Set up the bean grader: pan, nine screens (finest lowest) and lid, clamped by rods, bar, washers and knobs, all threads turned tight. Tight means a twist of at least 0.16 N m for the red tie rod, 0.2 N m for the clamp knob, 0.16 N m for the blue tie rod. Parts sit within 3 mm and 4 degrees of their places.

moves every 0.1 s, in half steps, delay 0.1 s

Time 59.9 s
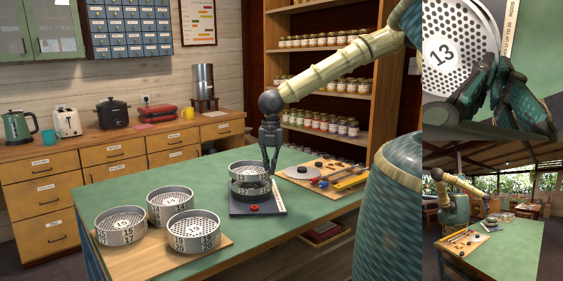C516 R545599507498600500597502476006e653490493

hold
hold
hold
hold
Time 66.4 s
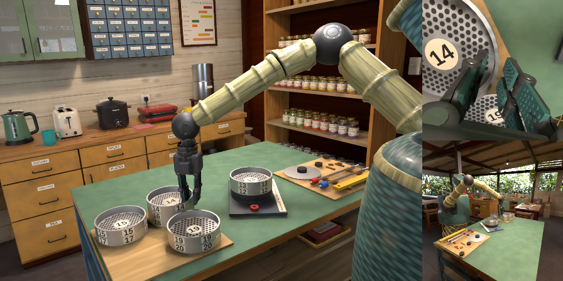C516 R475607478500600500597500477024e583497481

hold
hold
hold
hold
R502478499
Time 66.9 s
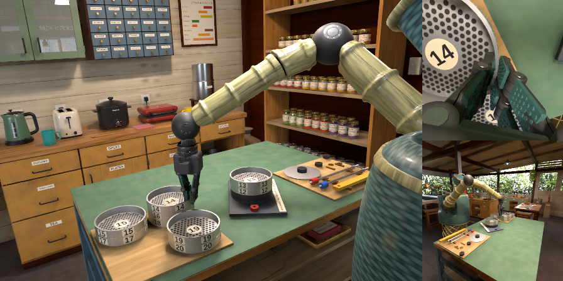C516 R475607478500600500597500477006e583497481

R507458502
R527450512
R550456523e559474511
R575468533e578476524
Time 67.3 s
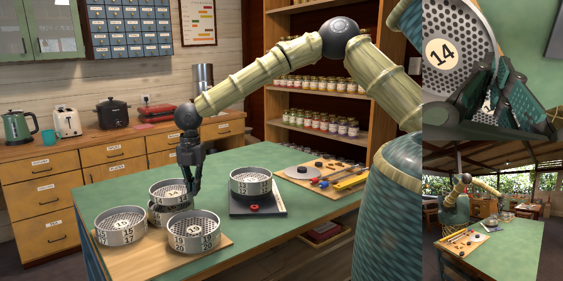C516 R480599479500600500597500477006e587493480

R590482541e587478525
R595488543e593480523
R597488541e594484520
R597486543e595484518
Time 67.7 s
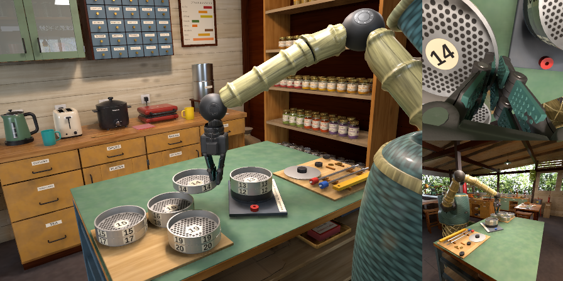C516 R499596488499600500597500477006e606489485

R597488543e597488517
R595488543501500502500e598492515
R595488543e599496512
R597486543e598498508
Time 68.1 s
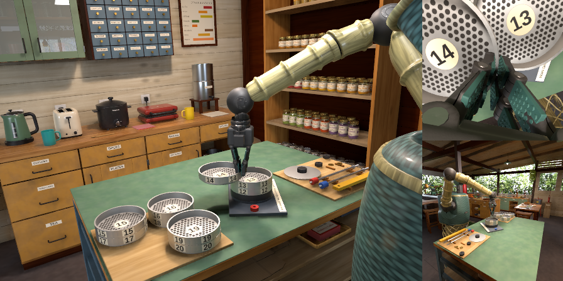C516 R520593497499600500597501477006e627486489

R595490541e597502507
R585494538e586506504
R572500532e571510503
R548516522e544510506
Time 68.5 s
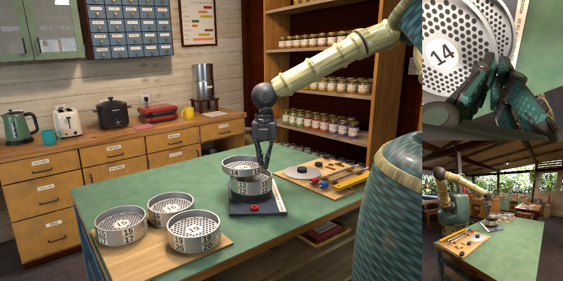C516 R540592506498600500597502477006e648487491

R523528511e515510507
R506522504e502504506
R500506500e501502502
Re502498499
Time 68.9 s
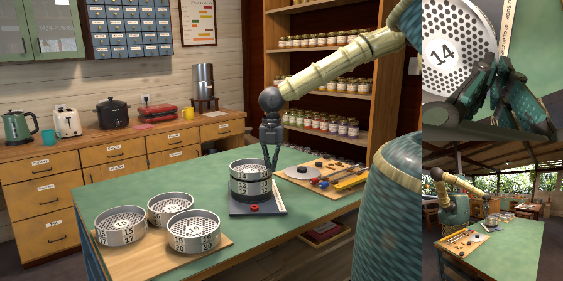C516 R545597508499600500597501477006e654489492

hold
R497498499501500502500
hold
R500500500
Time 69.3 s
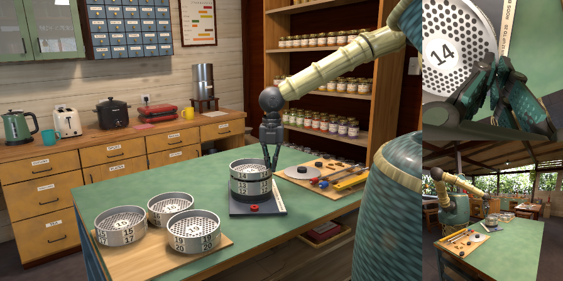C516 R545596508499600500597501477006e654488492

R500504500
R498506501
R498506501
R499506498
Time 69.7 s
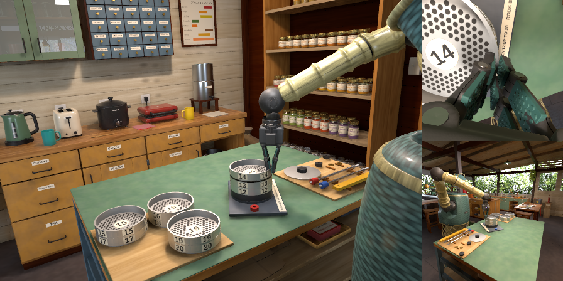C516 R545598508499600500597501477006e653489492

R501506497
R500506500
R500508500
hold
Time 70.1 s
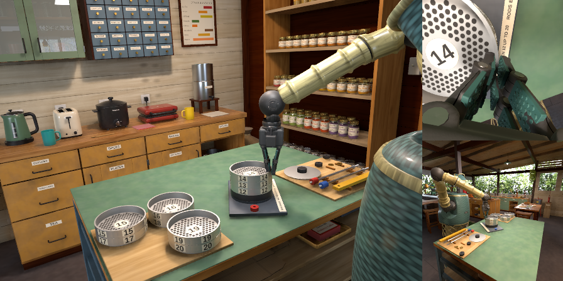C516 R545599508499600500597501477006e653489493

R500498500
hold
hold
R499498498
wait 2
R500500500500500500518
hold
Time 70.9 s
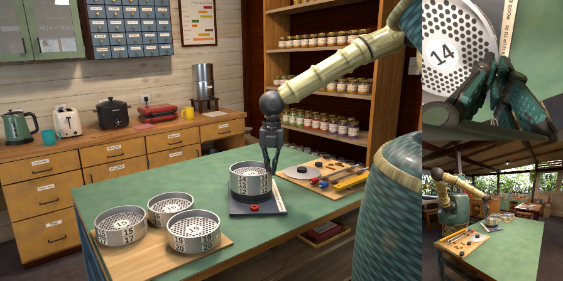C516 R545599508499600500597501477006e653489493

hold
hold
R499498498
R499484498
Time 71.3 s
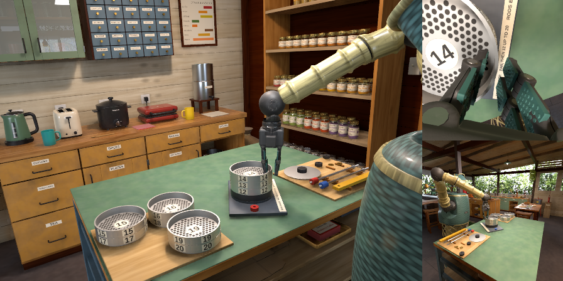C516 R545599508499600500597501477024e653489493

R499464498
R489452493
R475450488e489486487
R449468475e461488490
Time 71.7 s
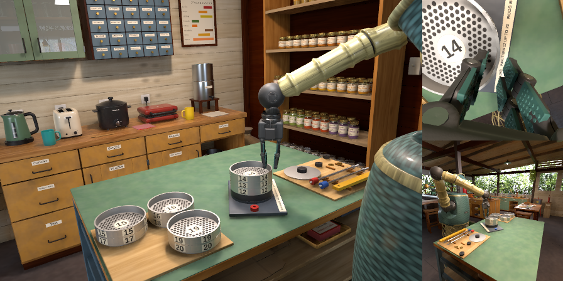C516 R544591507498600500597502477024e653487490

R426492464e430488493
R410506455e411492493
R408510454e406496492
R408510454e406498490
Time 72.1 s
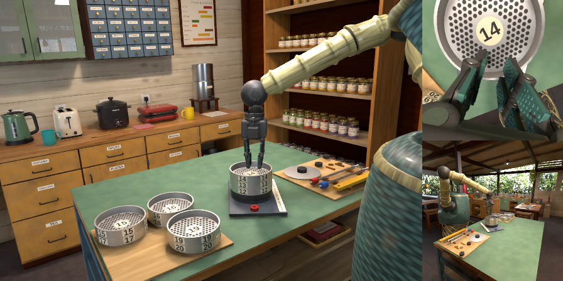C516 R527589499499600500597501477024e640484488

R408510454e407502488
R407512452e408506485
R407512452500500500500e407510483
R407510452e409512483
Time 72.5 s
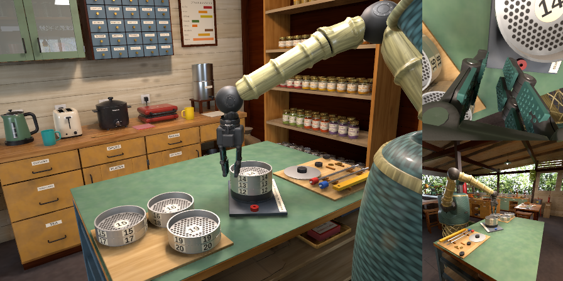C516 R507592489499600500597501477024e619484485

R406510454e412514479
R408510454e414516477
R408510454e415520474
R408510454e414522472
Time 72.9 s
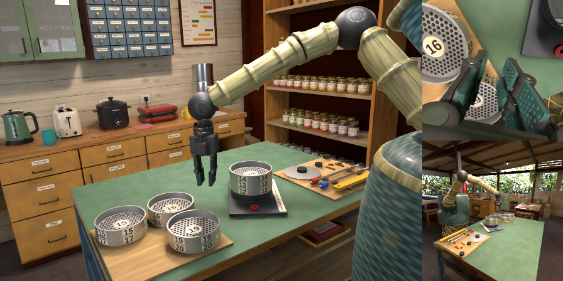C516 R486594479500600500597500477024e598487481

R408512454e416526470
R407510452e415528468
R405510452e416532466
R406510454e417536463
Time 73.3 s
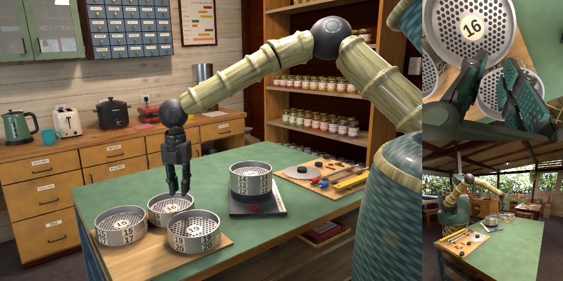C516 R466596469500600500597500477024e579493474

R408512454e419540462
R415512457500500500500e426540462
R423516461e433540464
R444526473e452536477
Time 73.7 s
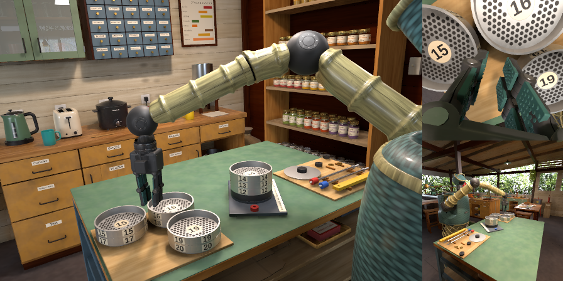C516 R446599459501600500597499477024e561502466

R472534486
R490526497
R499510503
hold
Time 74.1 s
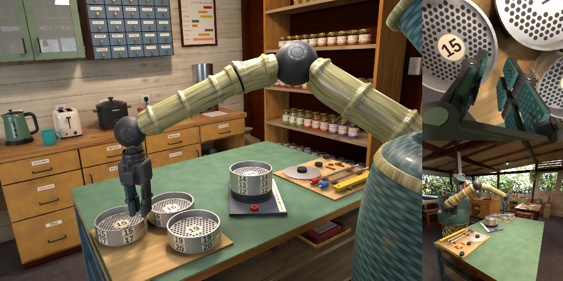C516 R440604456501600500597500477024e553508462

R502500499
hold
R500512500
R503530501
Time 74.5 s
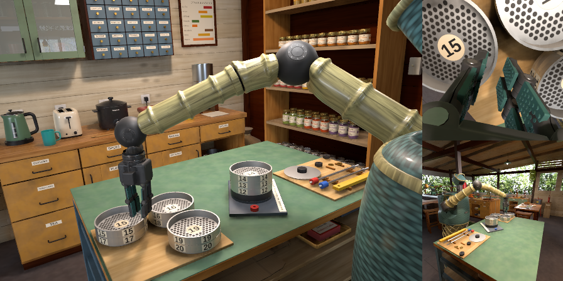C516 R440605456500600500597500477024e553508462

R503540501
R500540500
R499526498e494514506
hold
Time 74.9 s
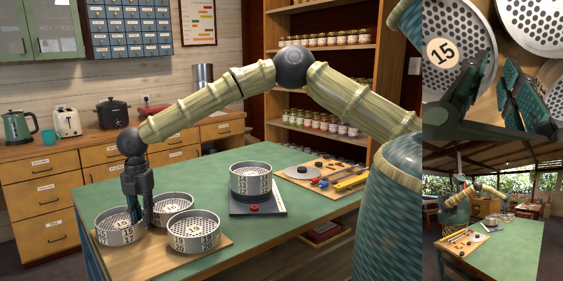C516 R440613456500600500597500477024e552511463

R501500502
R500498500500500500476
R500500500
hold
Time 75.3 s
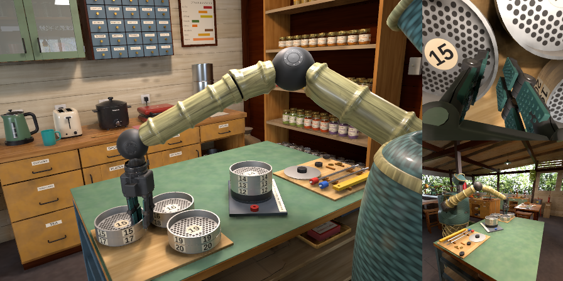C516 R440613456500600500597500477020e551512463

hold
hold
hold
R500478500
R504456501
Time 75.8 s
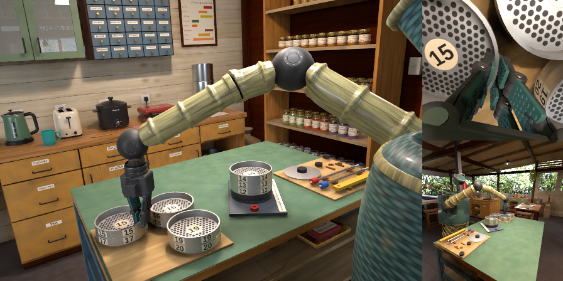C516 R440613456500600500597500477006e551512463

R519440506
R539438514e548458515
R563448529e565452530
R585464536e580448536
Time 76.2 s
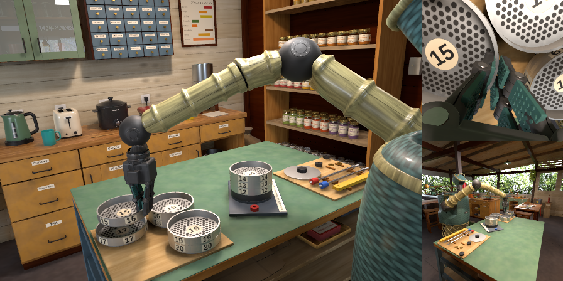C516 R444602458500600500597500477006e557505464

R592470540e586450536
R594472539500500500500e586456534
R593474542e588460533
R593476542e589464531
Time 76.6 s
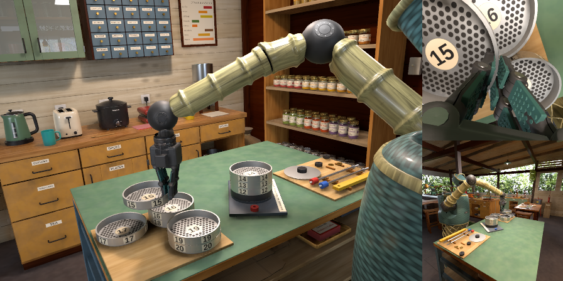C516 R464596466500600500597500477006e575494471

R593478544e589468531
R594480546500500500500e590472528
R594480546e591474526
R594482546e593480523
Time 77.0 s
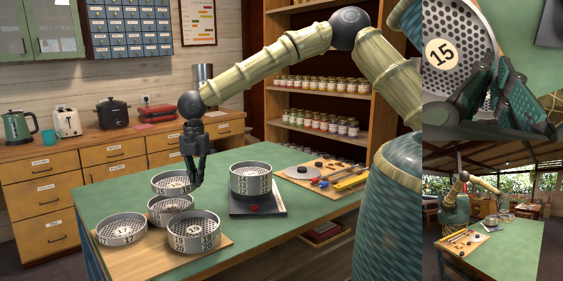C516 R484591476499600500597501477006e595487478

R592482546e593484523
R592486546e592488521
R591486549e593490519
R591488549e593494519
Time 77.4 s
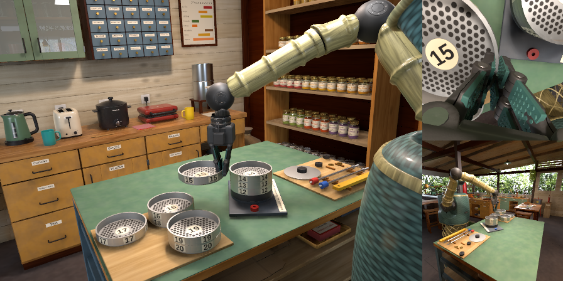C516 R505588485499600500597501477006e615483483

R592490551e594498516
R592492551e596502513
R592494551501500502500e595506512
R590494551e592508510
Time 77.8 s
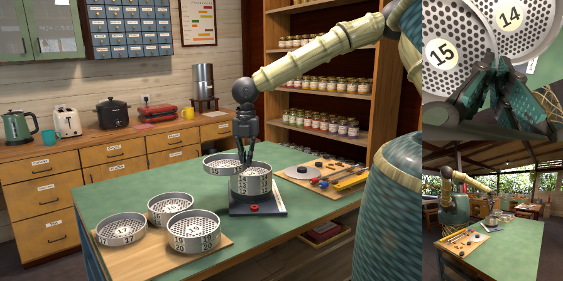C516 R525586496499600500597501477006e636483487

R581498546e580512510
R569508540e564514508
R543520525e537512508
R521530512e510510509
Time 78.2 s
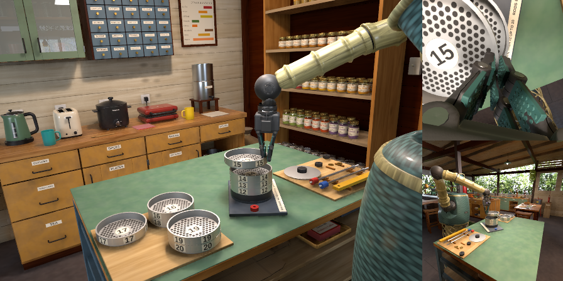C516 R543586506498600500597502477006e654485489

R506520504e500506506
R500506500e501504502
hold
R500498500
